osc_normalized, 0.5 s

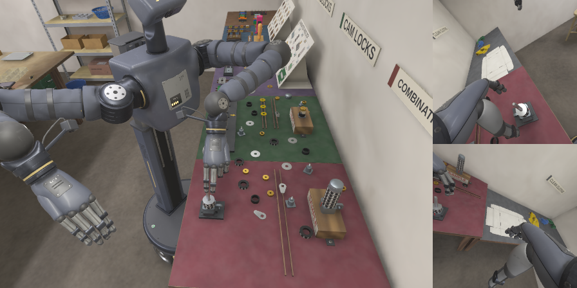R 330 -501 273, 0 0 -100, 100 9 0, 96, tips 15 -12 123, 21 106 124, 4 106 125, -13 107 122, -28 104 102. L 404 -185 164, -7 -6 -100, -62 78 0, 85, tips 16 2 125, 24 -96 126, 6 -100 125, -10 -40 66, -21 -39 59. Camera 759 -568 753, -48 58 -66, 79 60 -5

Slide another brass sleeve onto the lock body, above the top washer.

[0.000, 0.000, 0.000, 0.000, 0.000, 0.000, -1.00, 0.000, 0.000, 0.000, 0.000, 0.000, 0.000, 0.000, 0.000, 0.000, 0.000, 0.000, 0.000, 0.000, 0.000, 0.000, -0.084, 0.656, -0.114, 0.030, -0.036, -0.253, 0.17, -0.004, -0.112, 0.002, 0.000, 0.114, 0.002, 0.000, 0.118, 0.000, 0.000, 0.000, 0.000, 0.000, 0.000, 0.000]
